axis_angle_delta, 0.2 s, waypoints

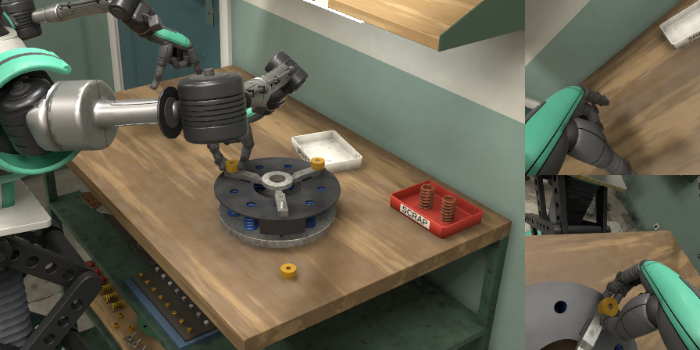R 425 -177 94, -1 -2 -100, -62 79 0, 19, tips 14 28 125, 24 62 126, 6 63 125, -10 40 58, -21 41 53. L 485 155 146, 0 -1 -100, -100 0 0, 72, tips 16 13 123, 15 -106 124, 6 -43 74, -10 -40 66, -22 -39 59. Base. Camera -248 -1308 796, 48 73 -48, 83 -55 0

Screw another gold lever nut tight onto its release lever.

right position: -0.1 0.1 -0.1; rotation: 0.00 -0.02 -1.00 29.5; gripper: 0.5; thumb: 0.4 1.7 -0.5; index: -0.2 -1.0 -0.3; middle: 0.0 -0.5 -0.2; ring: 0.0 0.0 0.0; little: 0.0 0.0 -0.1
left position: 0.0 0.0 0.1; rotation: -0.94 0.29 -0.19 0.3; gripper: 7.1; thumb: 0.0 0.0 0.0; index: 0.0 0.0 0.0; middle: 0.0 0.0 0.0; ring: 0.0 0.0 -0.1; little: 0.0 0.0 -0.1
base: 0.0 0.0 0.0
